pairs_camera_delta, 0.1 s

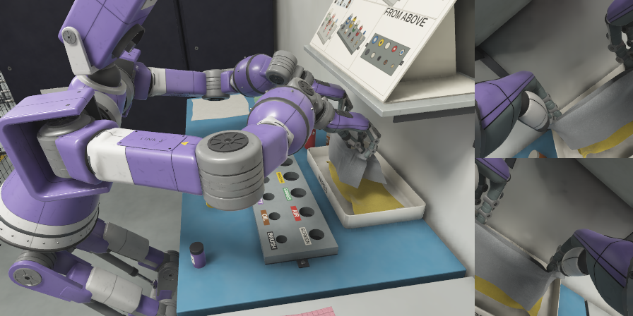R 283 -16 816, 34 78 52, 93 -36 -8, 0, tips 9 63 118, 22 55 124, 4 75 124, -13 65 122. L 280 -102 952, 34 80 50, -94 29 18, 0, tips 7 -46 121, 19 -47 125, 4 -61 124, -12 -51 122. Base. Camera 597, -8 -85 -52

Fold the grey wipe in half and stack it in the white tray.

R: position x=-23 y=-3 z=-4 rotation rx=-0.3 ry=-0.9 rz=+1.5 thumb thumb_x=+9 thumb_y=+12 thumb_z=-6 index index_x=-1 index_y=-9 index_z=-4 middle middle_x=+0 middle_y=-4 middle_z=+0 ring ring_x=+0 ring_y=+0 ring_z=+0 | L: position x=-22 y=-3 z=-4 rotation rx=+0.1 ry=-0.9 rz=+1.5 thumb thumb_x=+9 thumb_y=-13 thumb_z=-5 index index_x=+0 index_y=+13 index_z=-6 middle middle_x=+0 middle_y=+0 middle_z=+0 ring ring_x=+0 ring_y=+0 ring_z=+0 | base forward=+0 left=+0 turn_left=+0.0
